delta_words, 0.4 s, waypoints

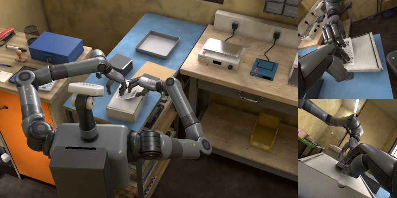R -107 1299 1396, -70 71 11, -67 -70 24, 18, tips 17 30 124, 25 64 124, 6 64 124, -14 64 121. L -199 1311 1411, -17 98 -9, -97 -18 -13, 40, tips 17 -18 123, 26 -75 125, 6 -74 124, -15 -75 121. Base. Camera 2282, -1 69 72, 100 2 0

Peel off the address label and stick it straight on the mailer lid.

R right 17 down 5 near 4 tipaway 0 open 1t500500500i500499500m500500500r500500500 L left 3 down 10 near 1 tipnear 1 tipleft 1 open 5t500500500i500497500m500493503r500500500 B500500500
